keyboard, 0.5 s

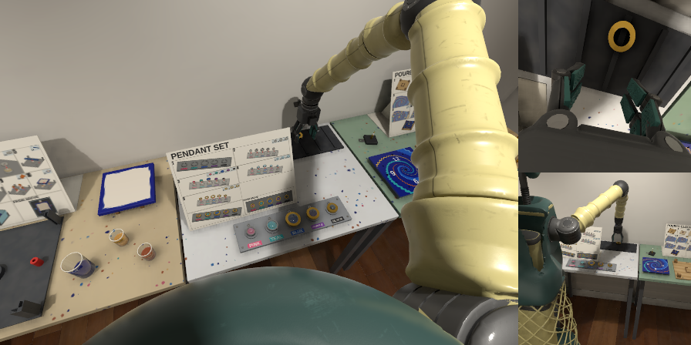R 200 730 800, 0 100 -2, 96 0 29, 72. Base. Head -16 51. Camera 1639, 0 78 63, 100 0 0

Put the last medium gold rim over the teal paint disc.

> a11 f26 w67
